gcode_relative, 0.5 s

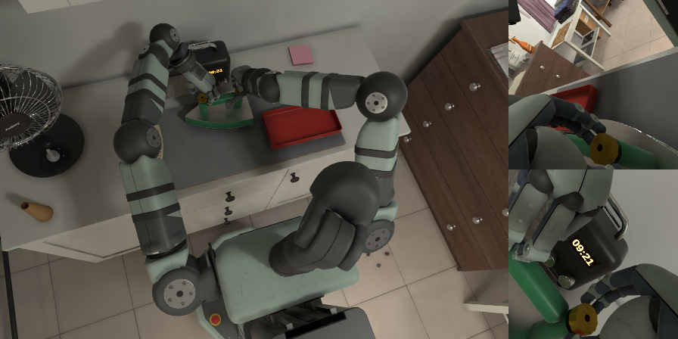R 546 -63 146, 0 -2 -100, 100 8 0, 31, tips 13 18 104, 20 61 105, 5 61 106, -8 34 54. L 550 47 146, 0 -1 -100, 66 75 -1, 31, tips 13 -18 104, 20 -61 106, 5 -61 105, -8 -34 55. Base. Camera 42 139 1016, 28 -18 -94, -30 -95 10

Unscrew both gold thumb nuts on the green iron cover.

T1 G91 G1 X-0.6 Y-0.1 Z-0.1 A0.1 B0.0 C-2.2 S30.5
T1 M100 (ring) 0.0 0.0 1.2
T2 G91 G1 X-0.5 Y0.6 Z0.2 A0.1 B0.3 C-2.8 S30.9
